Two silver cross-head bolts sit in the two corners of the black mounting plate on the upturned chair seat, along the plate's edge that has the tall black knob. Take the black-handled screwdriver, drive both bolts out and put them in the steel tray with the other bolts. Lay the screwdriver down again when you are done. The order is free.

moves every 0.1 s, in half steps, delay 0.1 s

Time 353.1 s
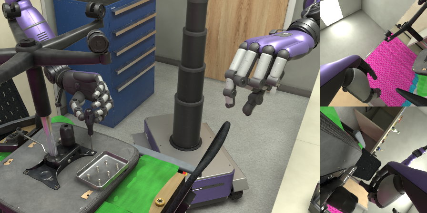C531 R434675522512505401599501512026t524559716i537611720m507611720r478604712l452608691e343561624 L553616451466583456573553544020t526451718i536385719m503424630r482429616l463432605e662547599

Re499520494 Le471536491
Re499520494 Lr501500500e473536492
Re499520496 Le473538492
Re499520496 Le473538492
Re499520496 Le473538490
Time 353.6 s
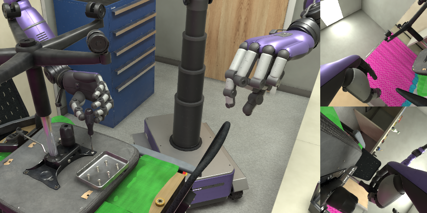C531 R434675522512505401599502512026t524559716i537611720m507611720r478604712l452608691e341561623 L553615451466583456572553544020t526451718i536385719m503424630r483429616l463431605e664549599

Re499522496 Le473538490
Re499520494 Le473540490
Re501520494 Le475542490
Re501520496 Lr499500500e475542490
R499504504t512526491e501520494 Le475540490
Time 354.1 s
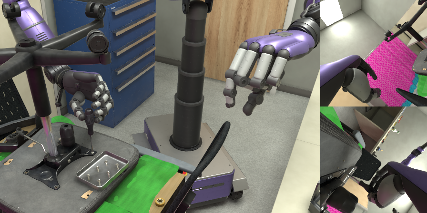C531 R434675521512505401599502512026t524559716i537611720m507611720r478604712l452608691e341561622 L553615451466583456572553544020t526451718i536385719m503424630r483429616l463431605e665551599

Re501520494 Le475542490
Re501520496 Le477542490
Re503520496 Le475544490
Re503520494 Le476546488
Re503520494 Le475544490
